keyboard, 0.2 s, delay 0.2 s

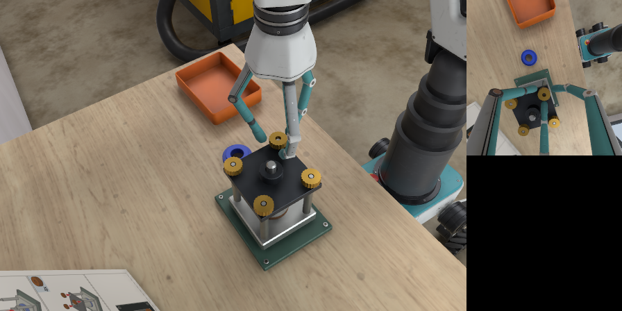R 33 465 389, 0 100 0, 96 0 -29, 36, tips 0 -24 200, 21 12 199, -21 12 200. Camera 594, -6 79 61, 100 8 0

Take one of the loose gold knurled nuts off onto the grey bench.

> q5 x11 thumb 0 1 0
